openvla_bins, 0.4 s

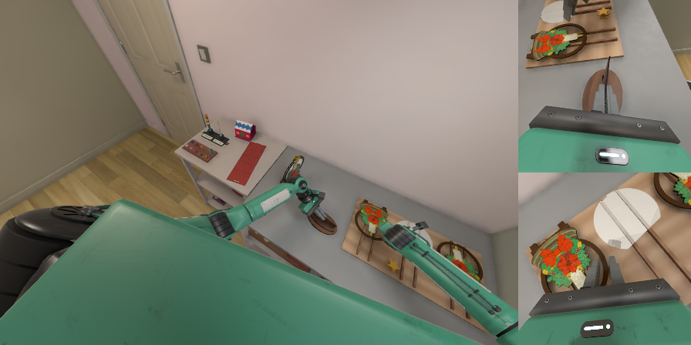R 583 274 761, 50 24 83, 52 68 -52, 19. L 293 203 796, 63 73 27, -69 69 -24, 2. Base. Camera 829, 0 -60 -80

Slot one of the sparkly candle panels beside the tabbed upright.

128 129 131 128 128 128 43 133 123 132 104 108 143 1 128 128 128
